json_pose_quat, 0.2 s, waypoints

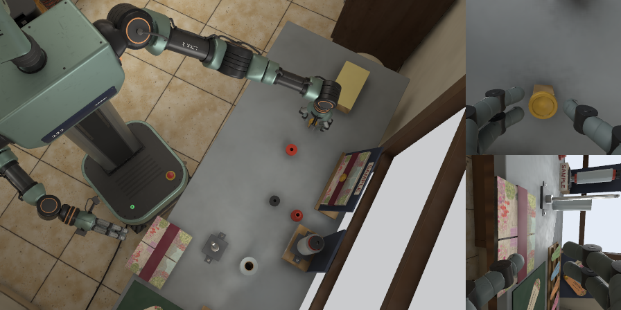R 364 -150 866, 81 47 -35, 30 18 94, 40, tips 0 -29 146, 12 28 147, -12 28 147. L 489 616 804, 0 0 -100, -94 -33 0, 40, tips 0 29 145, 12 -28 147, -12 -28 146. Base. Camera 689 31 2189, -21 19 -96, 66 75 1
{"right": {"position": [0.364, -0.150, 0.866], "rotation": [0.288, 0.409, 0.712, 0.492], "gripper": 0.040, "thumb": [0.000, -0.029, 0.146], "index": [0.012, 0.028, 0.147], "middle": [-0.012, 0.028, 0.147]}, "left": {"position": [0.489, 0.616, 0.804], "rotation": [0.000, 0.816, -0.577, -0.001], "gripper": 0.040, "thumb": [0.000, 0.029, 0.145], "index": [0.012, -0.028, 0.147], "middle": [-0.012, -0.028, 0.146]}, "base": [0.000, 0.000, 0.000]}

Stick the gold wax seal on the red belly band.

{"right": {"position": [0.365, -0.150, 0.866], "rotation": [0.286, 0.411, 0.710, 0.495], "middle": [-0.012, 0.029, 0.147]}, "left": {"position": [0.488, 0.616, 0.805], "rotation": [-0.006, 0.817, -0.577, 0.004], "gripper": 0.028, "thumb": [0.000, 0.022, 0.145], "index": [0.012, -0.021, 0.147], "middle": [-0.012, -0.022, 0.146]}, "base": [0.000, 0.001, 0.000]}
